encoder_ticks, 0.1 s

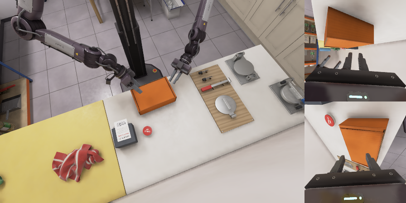R joints 13 47 -55 107 -20 -31 -5, 436 -77 157, 47 44 -77, -86 4 -50, 62. L joints 15 52 -67 85 -1 20 32, 447 128 123, 50 -76 -42, 85 52 7, 18. Torso joints 946. Base. Camera 797 -91 847, -35 8 -93, 34 94 -5
2192,2585,1419,3264,1825,1697,1993,62,2222,2637,1287,3018,2041,2274,2407,18,946,0,0,2048

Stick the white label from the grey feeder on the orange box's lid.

2181,2617,1418,3260,1919,1664,1934,44,2313,2637,1254,3011,1916,2253,2389,18,946,0,0,2048
